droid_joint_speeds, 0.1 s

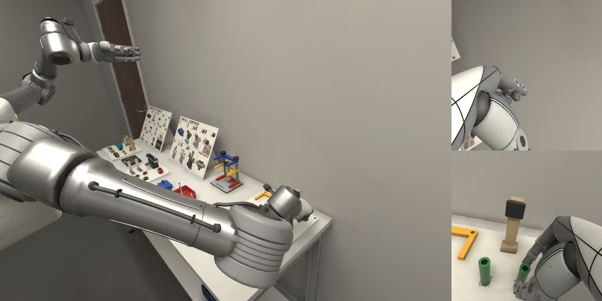R joints 31 66 -64 84 24 -27 100, 675 -469 66, 18 33 -93, 87 -49 0, 14, tips 15 30 134, 17 71 135, 6 48 80, -11 43 71. L joints 71 66 -20 131 -133 85 -31, 582 131 694, 66 -75 -11, -74 -67 12, 104, tips 9 10 133, 25 -112 135, 6 -113 135, -11 -113 131. Torso joints 898. Base. Camera 8 -705 684, 72 55 -42, 57 -81 -9

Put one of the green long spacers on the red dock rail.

[-0.03, 0.00, 0.01, 0.01, -0.02, 0.01, 0.01, 0.88, 0.000, 0.000, 0.000, -0.008, -0.015, -0.001, 0.000, 0.000, 0.000, 0.000, 0.000, 0.000, 0.00, 0.00, 0.00, 0.00, 0.00, 0.00, 0.00, 0.00, 0.000, 0.000, 0.000, 0.000, 0.000, 0.000, 0.000, 0.000, 0.000, 0.000, 0.000, 0.000, 0.000, 0.000, 0.000, 0.00]
